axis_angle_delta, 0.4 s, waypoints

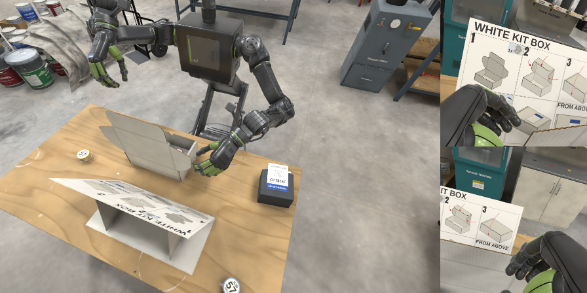R 553 -74 377, 6 36 -93, 98 -20 -1, 20, tips 16 32 122, 21 66 125, 4 69 125, -12 72 122, -28 74 109. L 629 214 197, 16 -80 -57, -98 -19 -1, 34, tips 15 -22 124, 21 -70 125, 4 -71 125, -13 -72 121, -28 -74 109. Base. Camera 974 425 767, -58 -22 -78, -37 93 1

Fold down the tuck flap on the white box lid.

right position: 6.6 5.0 -2.6; rotation: -0.11 0.05 0.99 10.1; gripper: 3.4; thumb: -0.1 -1.0 0.2; index: 0.0 0.5 0.1; middle: 0.0 0.2 0.1; ring: 0.0 0.0 0.0; little: 0.1 0.0 0.0
left position: 0.1 0.1 0.0; rotation: 0.04 -0.05 -1.00 0.4; gripper: 3.4; thumb: 0.0 -0.1 0.0; index: 0.0 -0.1 0.0; middle: 0.0 -0.1 0.0; ring: 0.0 0.0 0.0; little: 0.0 0.0 0.0
base: 0.0 0.0 0.0
